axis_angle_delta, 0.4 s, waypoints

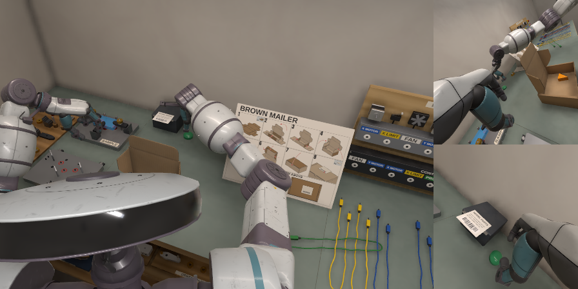R 1004 -92 75, 2 2 -100, 99 -14 2, 29, tips 25 24 133, 25 92 135, 8 55 93. L 800 253 209, 8 -23 -97, -33 91 -24, 24, tips 21 -27 153, 22 -89 154, 8 -54 93. Base. Camera -145 -117 1009, 73 -6 -68, -6 -100 3

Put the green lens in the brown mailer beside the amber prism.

right position: 0.5 -0.2 -0.3; rotation: -0.95 -0.07 0.31 1.7; gripper: 2.9; thumb: 0.0 0.0 0.0; index: 0.0 0.0 0.0; middle: 0.0 0.0 0.0
left position: 0.0 0.0 0.0; thumb: 0.0 0.0 0.0; index: 0.0 0.0 0.0; middle: 0.0 0.0 0.0
base: 0.0 0.0 0.0
